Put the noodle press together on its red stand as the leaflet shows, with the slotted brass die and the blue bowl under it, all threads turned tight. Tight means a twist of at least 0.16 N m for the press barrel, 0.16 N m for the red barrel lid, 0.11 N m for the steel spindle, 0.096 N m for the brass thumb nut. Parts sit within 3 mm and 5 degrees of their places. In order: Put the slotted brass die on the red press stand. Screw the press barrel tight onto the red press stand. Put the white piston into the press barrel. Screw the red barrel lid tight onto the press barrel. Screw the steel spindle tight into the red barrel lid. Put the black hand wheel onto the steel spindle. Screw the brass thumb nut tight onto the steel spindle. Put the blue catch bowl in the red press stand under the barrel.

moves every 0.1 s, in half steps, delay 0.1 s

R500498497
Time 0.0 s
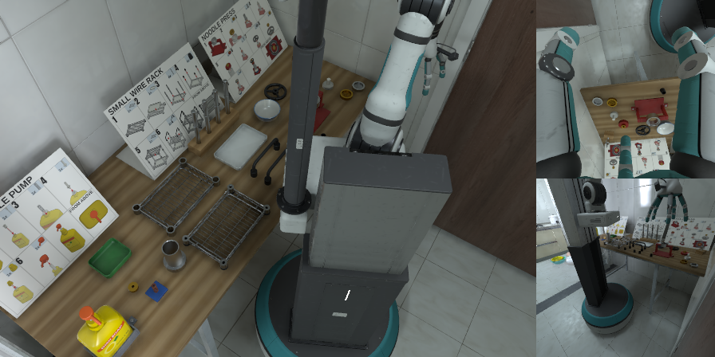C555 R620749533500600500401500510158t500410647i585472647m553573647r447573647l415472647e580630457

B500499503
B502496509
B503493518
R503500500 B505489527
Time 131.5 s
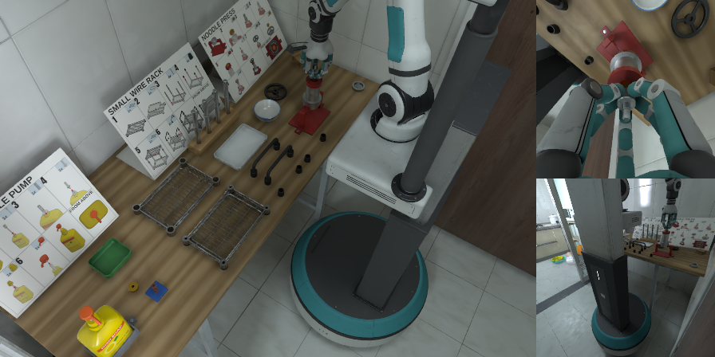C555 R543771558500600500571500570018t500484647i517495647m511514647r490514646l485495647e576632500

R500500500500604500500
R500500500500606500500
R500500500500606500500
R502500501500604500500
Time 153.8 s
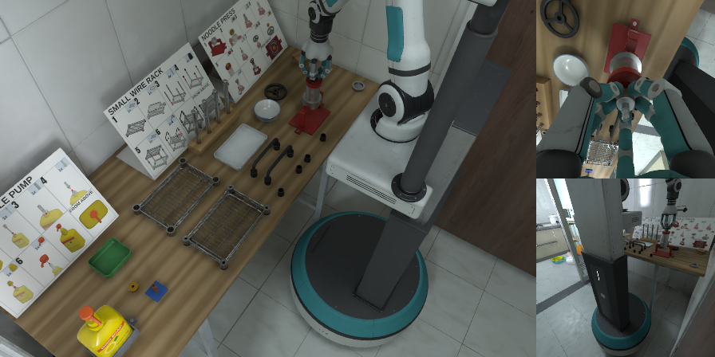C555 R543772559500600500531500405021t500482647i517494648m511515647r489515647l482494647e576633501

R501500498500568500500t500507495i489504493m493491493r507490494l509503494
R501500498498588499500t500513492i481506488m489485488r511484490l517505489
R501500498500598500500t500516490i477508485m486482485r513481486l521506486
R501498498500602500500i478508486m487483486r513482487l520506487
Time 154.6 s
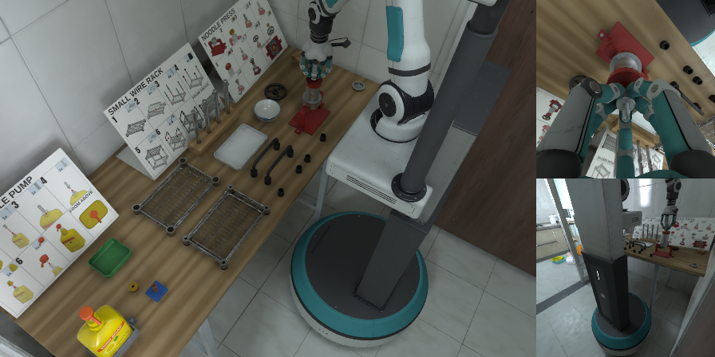C555 R543773559500600500420500439018t500483646i516494647m510514646r490514646l484495646e576633501

R501498498500604500500
R501496498500604500500
R501496498500604500500
R501498498500604500500
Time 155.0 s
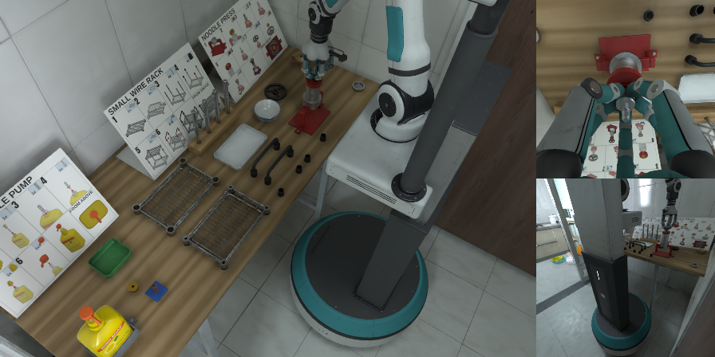C555 R543773559500600500401500513018t500483646i516494647m510514646r490514646l484495646e576633501

R501496498500604500500
R503496500500604500500
R502498501500604500500
R500496500500604500500
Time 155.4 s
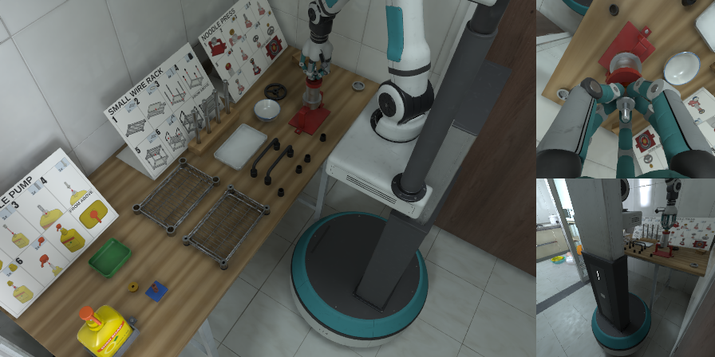C555 R543773559500600500439500579018t500483646i516494647m510514646r490514646l484495646e576633501

R501496498500602500500i479509487r512483488l520505488
R503496500502602501500
R503496500502604501500
R503496500500604500500
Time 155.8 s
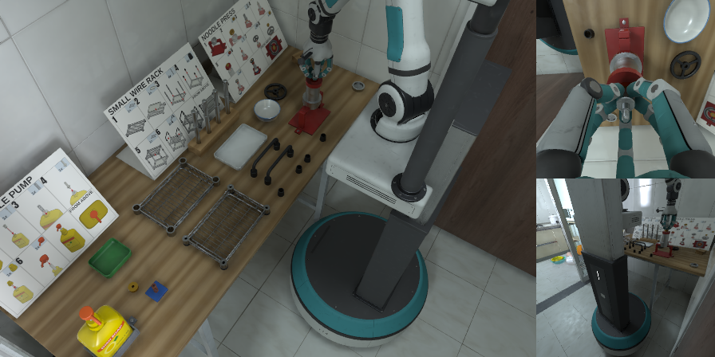C555 R543773559500600500512500599018t500483646i516494647m510514646r490514646l484495646e576633501

R503498500500604500500
R503498500500604500500
R503496500500604500500
R503496500500604500500
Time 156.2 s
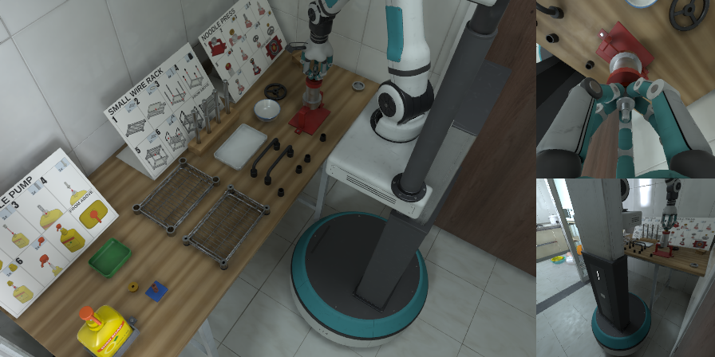C555 R543773559500600500579500562018t500483646i516494647m510514646r490514646l484494646e575633501

R503496500500604500500
R503496500502604501500
R501496498502604501500
R501496498500604500500
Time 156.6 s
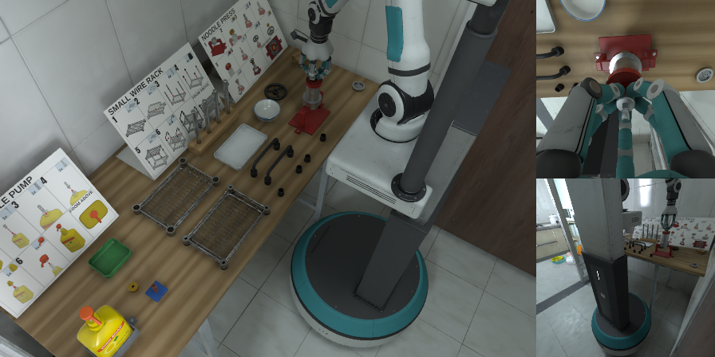C555 R543773559500600500599500488018t500483646i516495647m510514646r490514646l484494646e576633501

R503496500500604500500
R503496500500584500500
R501496498500542500500
R501496498500512500500t500513493i481508488m490484489r512486490l517504490
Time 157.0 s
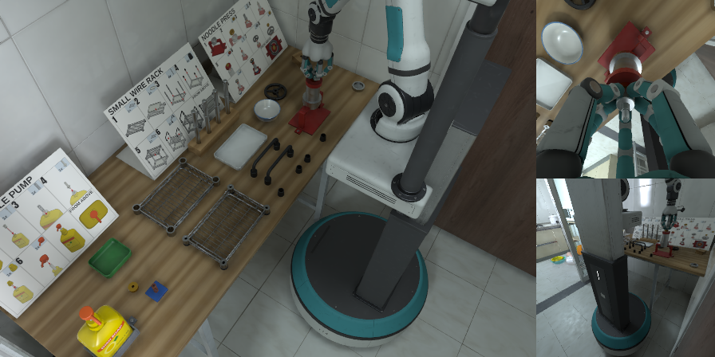C555 R543773559500600500566500425018t500483646i516495647m510514646r490514646l484494646e576633501

Rt500511494i485507490m492487491r509489492l514503492
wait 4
R503494497
hold
Ri483507490m490486491r510487492l515503492
Rt500513493i481508488m489484489r511486490l517504490
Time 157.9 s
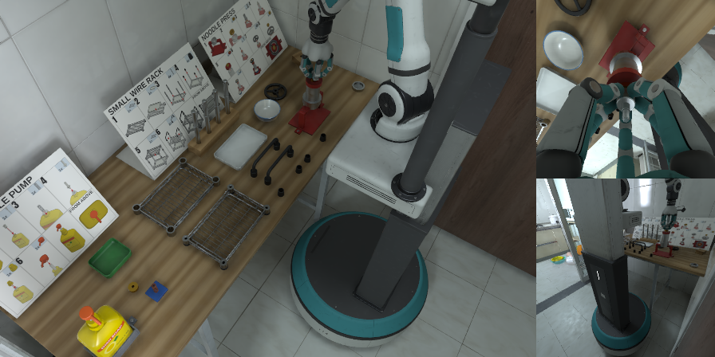C555 R543773559500600500562500422018t500483646i516495647m511514647r490514646l484494646e576633501

Rt500511494i484507490m491487491r509488492l514504492
Rt500504498i494503497m496495497r504495497l506502497
R501494498500498500500t500499500i501500500m500501500r500501500l499500500
hold
R501496498500498500500m500501500r500501500
R503498500500494500500t500500499i500500499m501500499r499501499l499500499
R503498500500488500500t500498499i502499499m502502499r498502499l498499499
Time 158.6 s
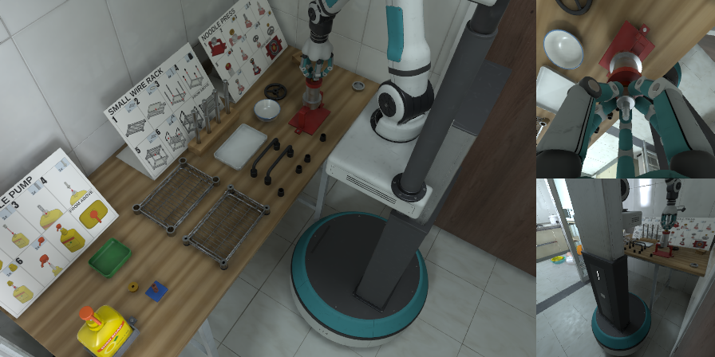C555 R543772559500600500563500422022t500481647i519494647m512516647r489515647l482494647e576633501

R503498500500466500500t500496499i504499499m503503499r498503499l496499499
R501498498500440500500i503499500m502502500r498502500l497499500
R501500498500418500500t500498501
R501500498500404500500l499500501
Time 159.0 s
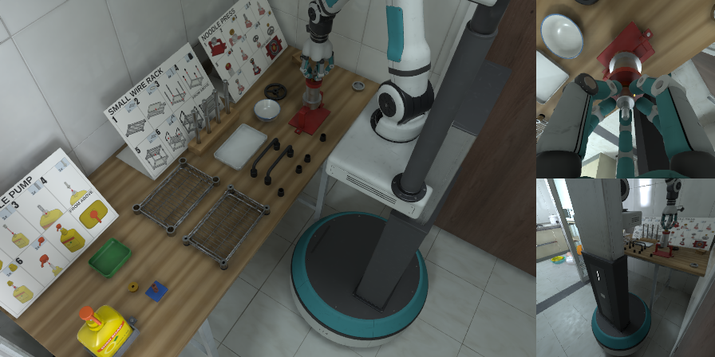C555 R543772559500600500581500441028t500478646i521493646m514518646r487518646l479493646e576633501

R503498500500398500500
R503498500500396500500m499500500
R503498500499394502500
R501498498499394502500
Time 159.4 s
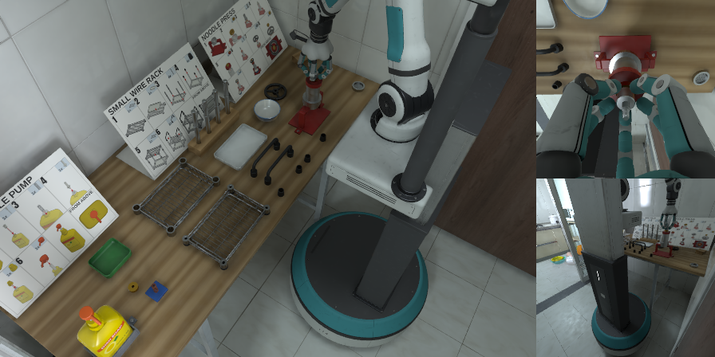C555 R543772559500600500599500512029t500477647i522493647m514518646r486518646l478493647e576633501

R501498498500396500500
R501500498500396500500
R503500500500396500500
R503498500500400500500
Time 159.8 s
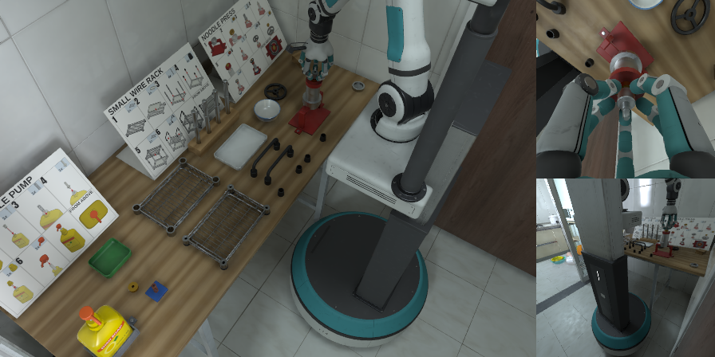C555 R543772559500600500561500579029t500477647i522493647m513518646r486518646l478493647e576633501

R503498500500436500500
R501498498500476500500
hold
hold
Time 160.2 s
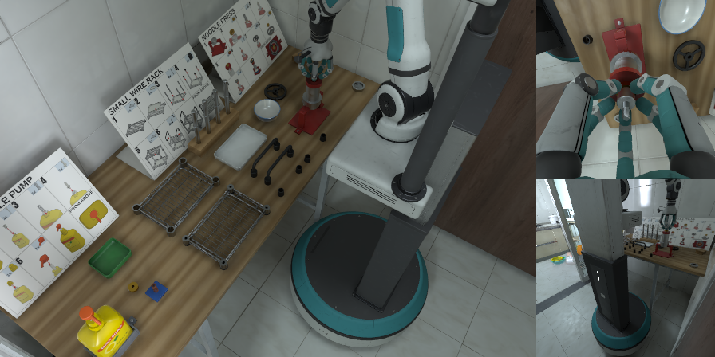C555 R543772559500600500517500599029t500477647i522493647m513518646r486518646l478493647e576633501

hold
hold
R502500501
R502502501
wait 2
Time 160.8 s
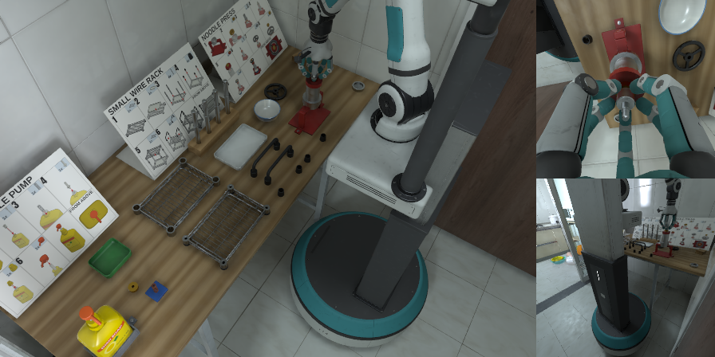C555 R543773559500600500517500599029t500477647i522493647m513518646r486518646l478493647e576633501

hold
Rt500504499i497501500m499498500r502499500l503501500
Rt500506499i495502500m497497500r503497500l505502500
R503498500500502500500t500505500m497497500
Rt500504500i495502500m497496500r502497500l505502500
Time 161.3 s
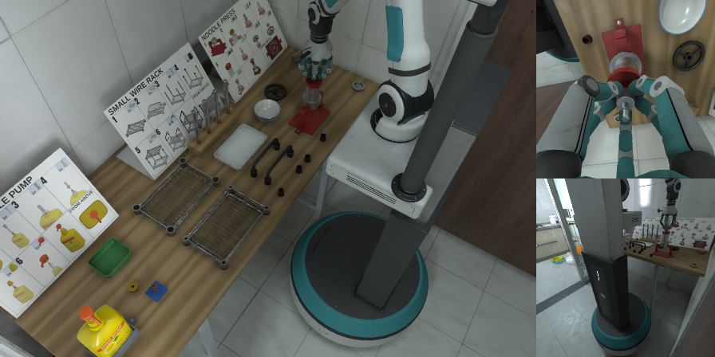C555 R543773559500600500517500599023t500481646i519494647m512516646r488516646l481494647e575633501

R503498500500506500500t500499500i499500500m497496500r502496500l505502500
R503498500500514500500t500501499i498500499m500499499r500499500l502500499
R501500498500538500500t500507497i490503495m495493496r504494496l509502495
R501500498500564500500t500514493i483506489m490487490r509488491l516505489
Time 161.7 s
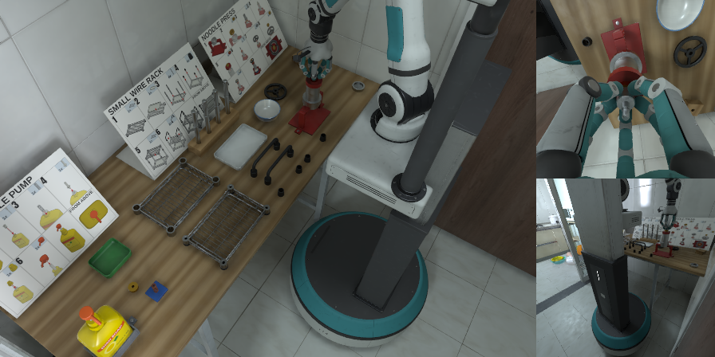C555 R544773559500600500526500597021t500481647i518493647m511515647r489515647l483495648e576633501

R501500498502584501500t500516491i478508486m486483487r512483487l521506486
R502498501502596501500m487483487r511484488l521505487
R503498500500600500500
R503498500500602500500
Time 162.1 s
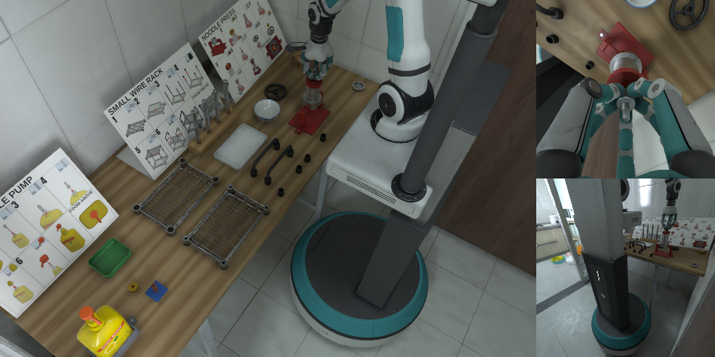C555 R543773559500600500579500561018t500483646i516495646m510514646r490514646l484496646e576633501

R503498500500602500500l520504488
R503498500500602500500
R503498500500590500500
R503498500502574501500i480509487m485485488r509483489l521502488
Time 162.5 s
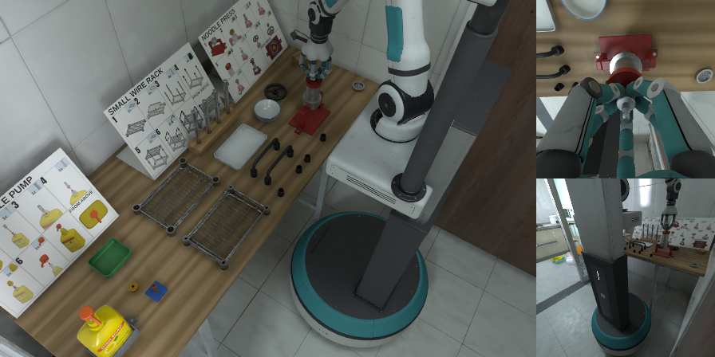C555 R543773559500600500600500490018t500483646i516493646m512513646r492515645l484497646e575633501

R503498500500556500500
R503496500500544500500i481512487m483487488r506482489l522499488
R503496500500528500500
Ri482515487m481489488r505481489l522497488
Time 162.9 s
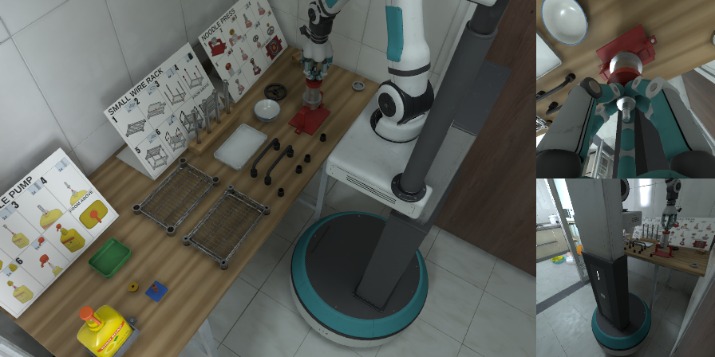C555 R543773559500600500588500453018t500483646i515491646m514511646r493516645l484498646e576633501

hold
R503496500500502500500i483516487m479490487r504480489l522495488
hold
Rt500513493i483513488m483488488r506483490l520498489
Rt500506497i493506496m492495496r502492496l509499496
Rt500499500i500501500m500500501r501500500l500501500
Ri501500500m500501500r500501500l499500500
R503498500500504500500
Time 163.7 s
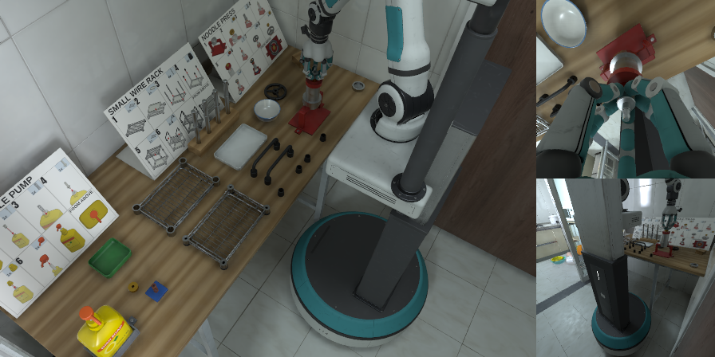C555 R543773559500600500587500451020t500482647i515490647m515512646r493517646l483498646e576633501

Rt500500499i501500499m500501499r499500499l500500499
Rt500499499i502500499m501502499r499501499l499499499
Rt500497499i504500499m502504499r498502499l497498499
Rt500497500i503500500m501503500r498502500
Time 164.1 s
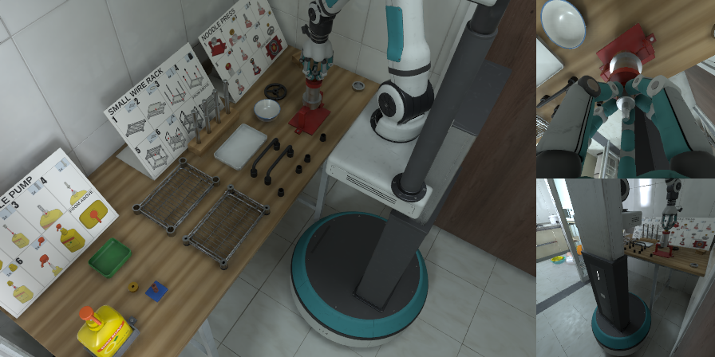C555 R543773559500600500586500450023t500481646i517490646m515513646r492518645l481497646e576633501

Rt500498500r499501500l498499500
R503480500t500496501i505500501m500504501r495503501l496497501
R502454501t500493501i508500501m502507501r493505502l493496501
R491430511500488500500t500490501i511499501m504510501r491508502l490495501
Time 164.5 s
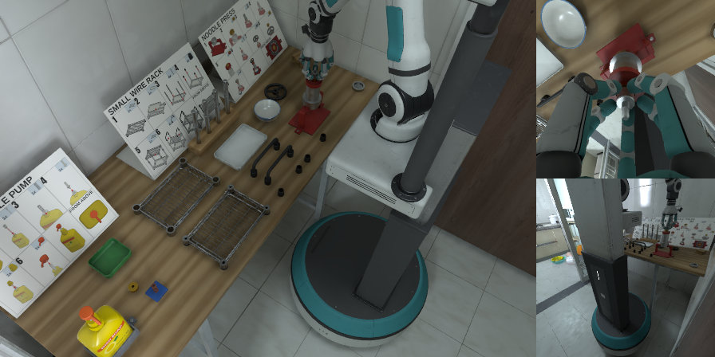C555 R543771559500600500586500450029t500477646i521490646m516516646r490520645l478495646e576632500

R476418527500470500500t500489500i511498500m505511500r491509501l489495500
R454436550500444500500t500489500i512497500m506511500r492509500l489495500
R432470574500422500500t500489500i512497500m506510500r492509500l489496500
R426510582500408500500t500489500i512497500m507510500r493509500l489496500
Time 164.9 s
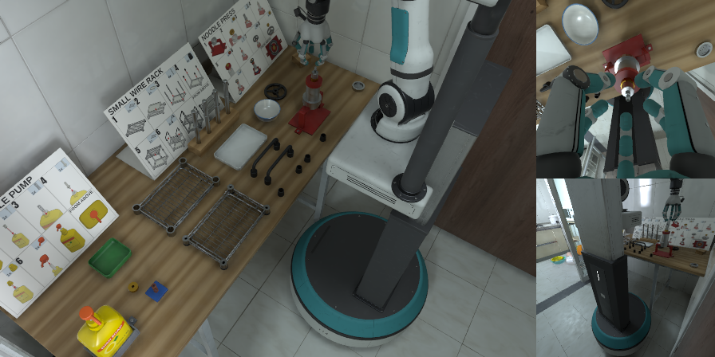C555 R538756565500600500596500471055t500464647i533488646m521528646r479529647l467490646e578630496

R431540575500402500500t500489500i511497500m507510500r493510500l489496500
R448570558500402500500t500489500i511497500m507510500r493510500l488496500
R463596542502406501500t500489500i511497500m507510500r493510500l488496500
R471610533502406501500t500489500i511496500m507509500r493510500l489496500
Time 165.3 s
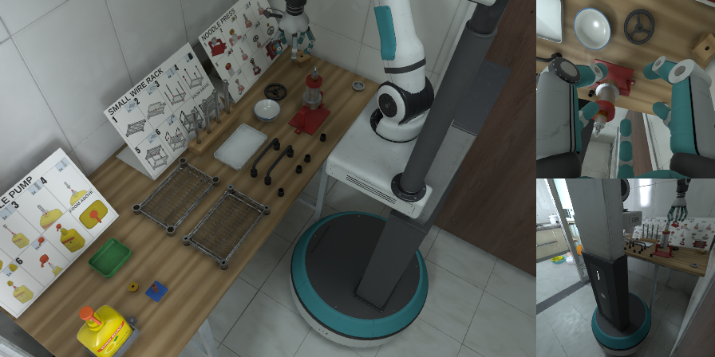C555 R523764581501600499591500541083t500450647i547485647m529540647r471541647l453485647e566640512

R472614531502406501500t500491500i509497500m505507500l491497500
R472616531500406503500
R475614531500406503500
R476606530502412501500l499500500
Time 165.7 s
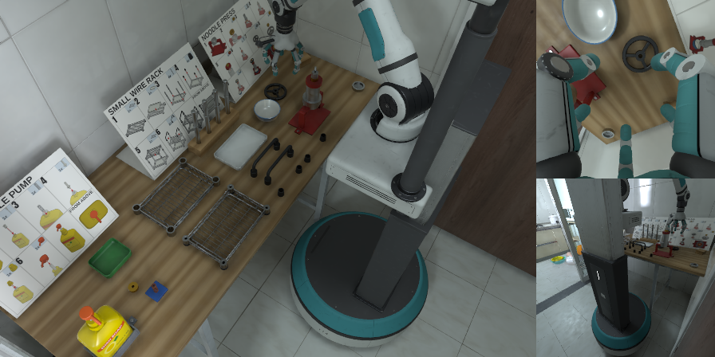C555 R516789588501600499543500590106t500439647i558481647m536549647r464550647l442481647e556656526

R477596525502422501500
R483578517502438501500
R492556509502454501500
R497530503502472501500
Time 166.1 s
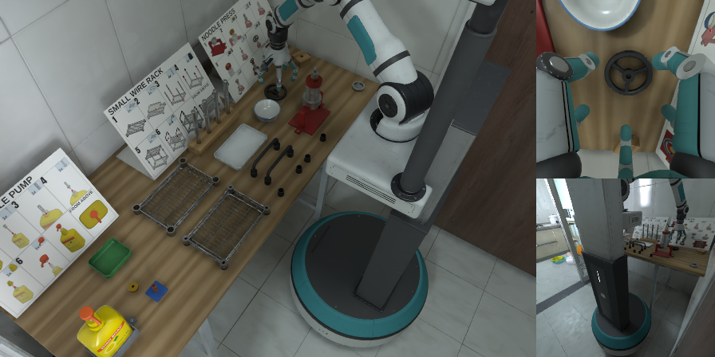C555 R511810594501600499485501599107t500438647i559481647m536550647r464550647l441481647e549673535

hold
R501500498
hold
hold
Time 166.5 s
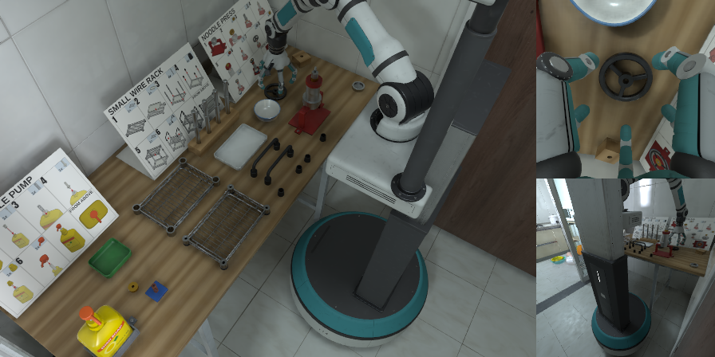C555 R510814594500600500473500596107t500438647i559481647m536550647r464550647l441481647e548676537

R503512500
R503532500
R501546498
R500550500
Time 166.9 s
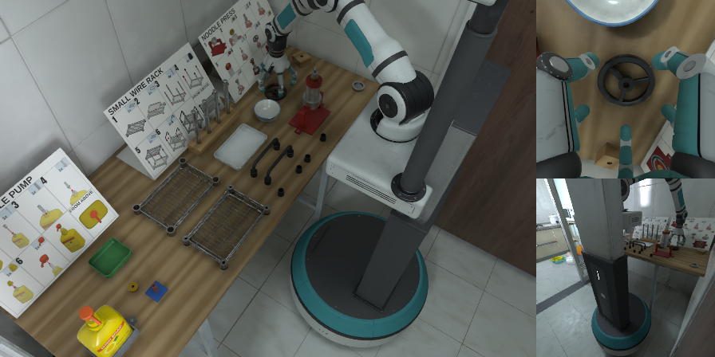C555 R510819594500600500473500596107t500438647i559481647m536550647r464550647l441481647e548679538

R501542498
R503530500
R501516498
hold
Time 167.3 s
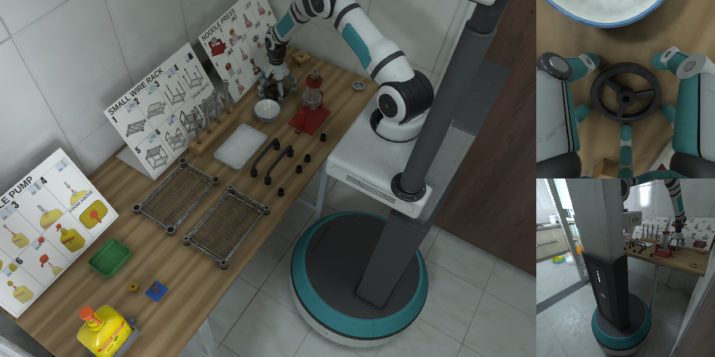C555 R510827594500600500473500596107t500438647i559481647m536550647r464550647l441481647e546686540

hold
Ri499500500m500499500l501500500
Rt500504500i496501500m497497500r502497500l504501500
Ri495501500m497496500r502496500l505502500
Rt500504500m497496500l505502500
Rt500505500i495502500m497496500r503496500l505502500
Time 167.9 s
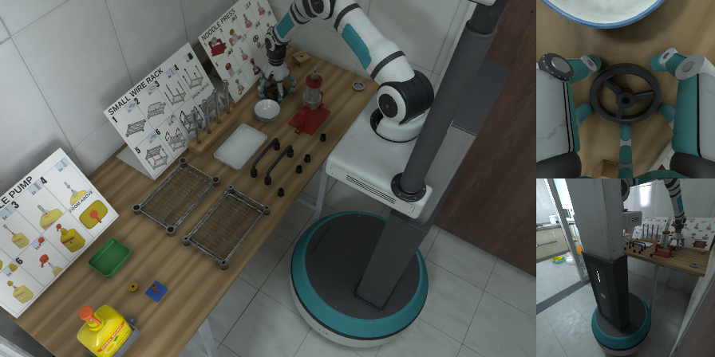C555 R510827594500600500473500596101t500441647i556482647m534547647r465548647l445482647e546686540

Ri495502500m497496500r503496500l505501500
Rt500505500i495502500m497496500r503496500l505501500
Rt500505500i495502500m497496500r503496500l505501500
Rt500505500i495502500m500499500r503496500l500501500
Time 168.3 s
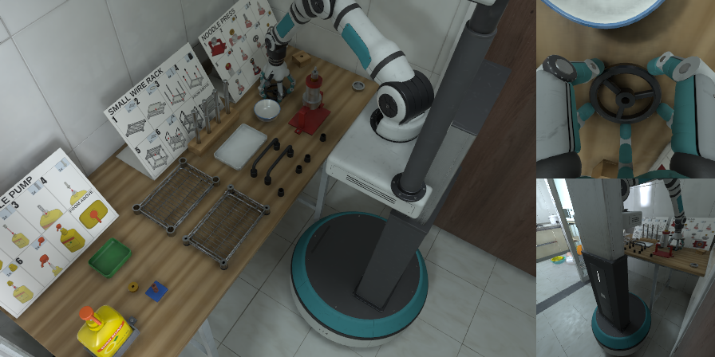C555 R510827594500600500473500596092t500446647i551483647m531543647r468544647l449483647e546686540

Rt500500499i500500499r503496500
Rt500502500i497501500m498497500r502498500l503501500
Rt500506499i493502499m495493499r504494499l509502499
Rt500509498i489503498m493491498r506492498l512503498
R503480500
R504456498t500507499i490503499
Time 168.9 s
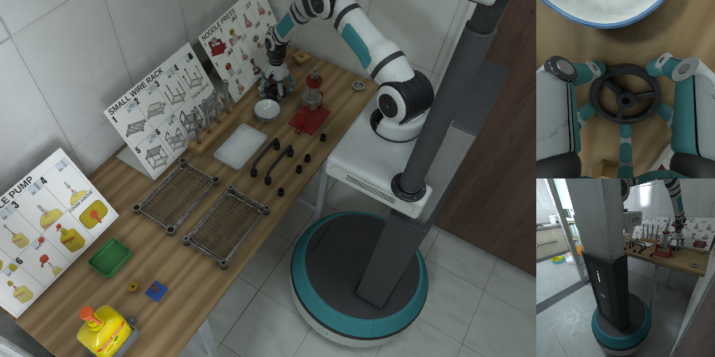C555 R510827594500600500473500596088t500448646i550484646m531543646r469542647l451484647e546686540

R509426492l510502498
R517404483500498500500
R520390478500496500500
R525386472
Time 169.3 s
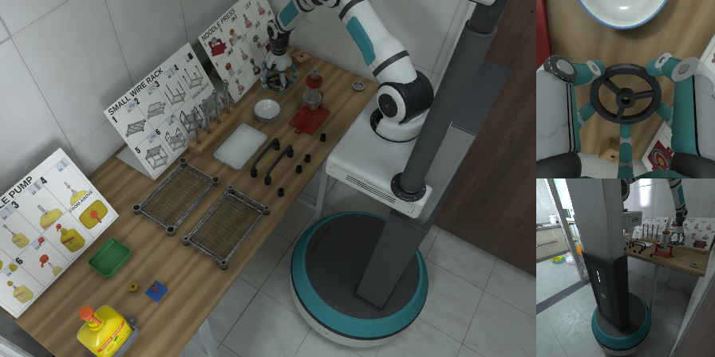C555 R513810592500600500472500596088t500448647i550484647m531543646r469542646l451484646e549674536

R527386470500498500500
R527388470498496499500
R528388469498496499500
R530388470498496499500
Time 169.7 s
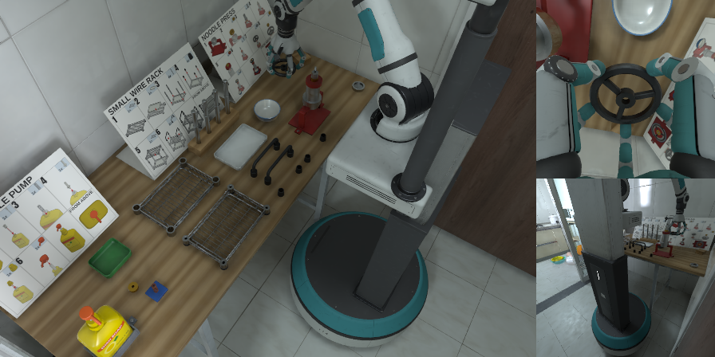C555 R518786586500600501470499595088t500448647i550484647m531543646r469542646l451484646e557655525

R531388468
R531388466498496499500
R541406456
R555434442497496500500
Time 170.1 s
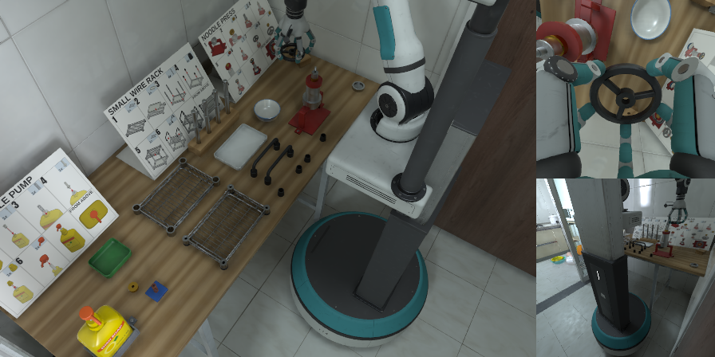C555 R525762579500600501467499594088t500448647i550484647m531543646r469542646l451484646e567640511

R565464429
R569486425500498500500
R561496434
R546498450498498499500
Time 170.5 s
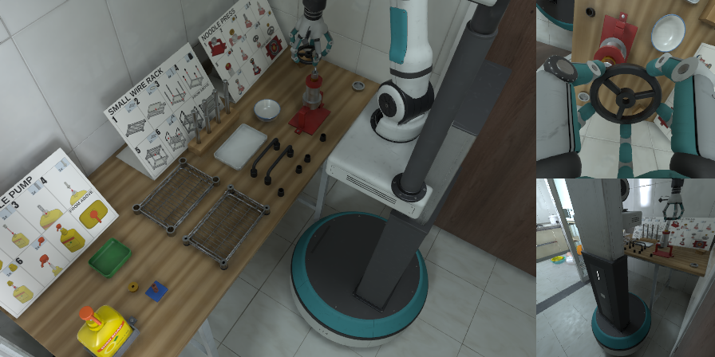C555 R539756564499600501465499594088t500448647i550484647m531543646r469542646l451484646e578630496

R527500473
R510500490
hold
Rm495491499
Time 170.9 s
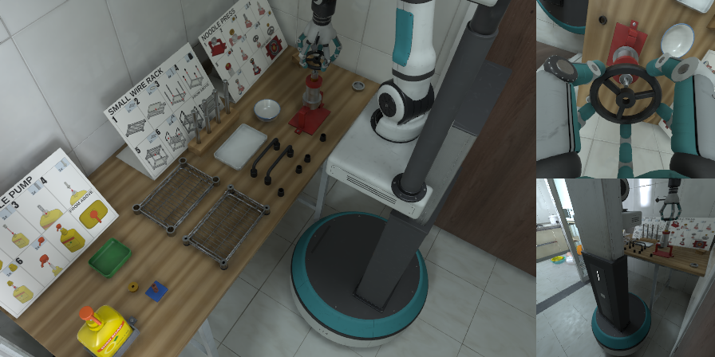C555 R543756559500600500465500594088t500448647i550484647m531543646r469542646l451484646e582628490

hold
R503512500
R503530500
R501534498
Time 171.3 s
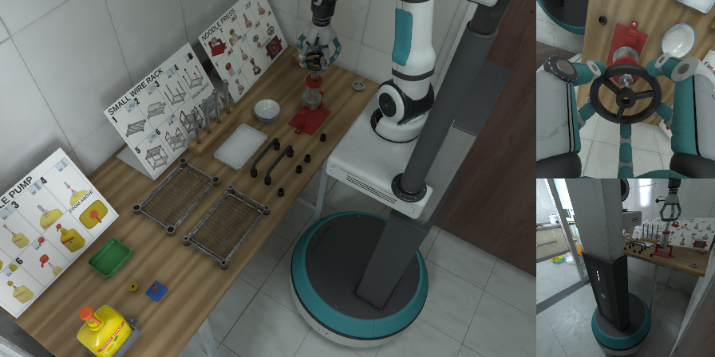C555 R544758559500600500465500594088t500448647i550484647m531543647r470542646l451484646e581628491

R500526500
R502520501
R503522500
R501524498
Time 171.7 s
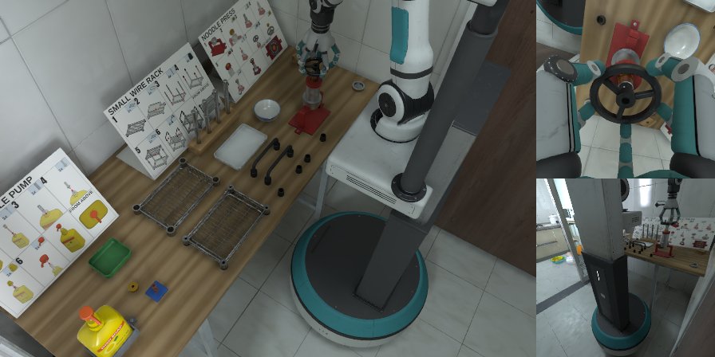C555 R543764559500600500465500594088t500448647i550484647m531543647r470542646l451484646e579630495

R501522498
R503514500
R503506500
R501500498i490504498r505492499l510501499
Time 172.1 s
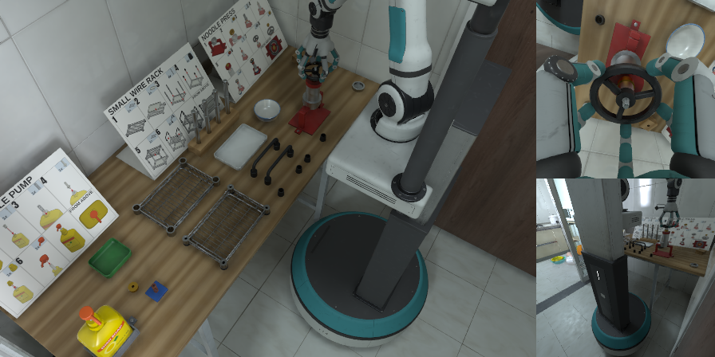C555 R543768559500600500465500594088t500448647i550484647m531543647r470542646l451484646e577631498

hold
Rt500507499i491504499m495492499r504493499l509501499
Rt500503500i496502500m498496500r502497500l504501500
Rt500499500i500499500m501500500r501500500l500501500
Ri501499500m501500500r500501500l499500500
R503500500500502500500t500499500m501501500
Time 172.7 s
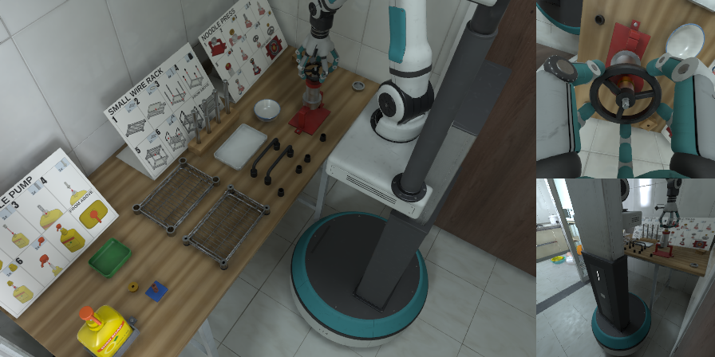C555 R543768559500600500465500594090t500447647i551484647m531543647r469543647l450484647e577631498

Rt500499500i501500500r500501500l499499500
Rt500498500i502500500m501502500r499502500l498499500
Rt500495500i506498500m503504500r497504500l495498500
Ri505499500
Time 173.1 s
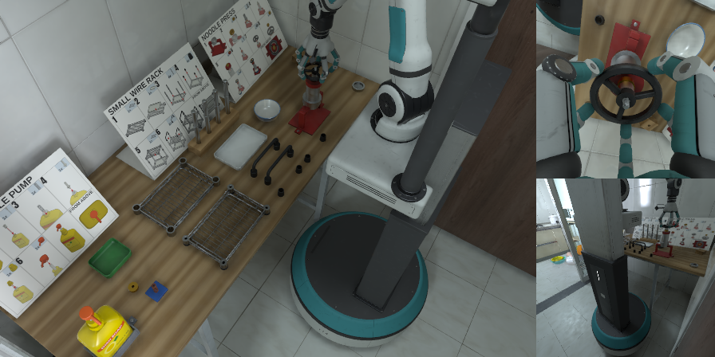C555 R544768559500600500466500594094t500445647i553483647m533545647r468544647l448483647e577631498

Ri503499500
R500498500m500501500
R501482498l499500500
R501458498
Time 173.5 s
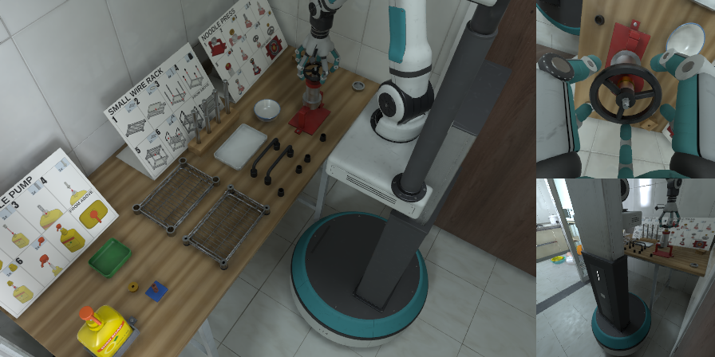C555 R543768559500600500466500594101t500441647i556482647m535548647r466547647l445482647e577631498

R490442490
R475438477
R466450472
R467468474
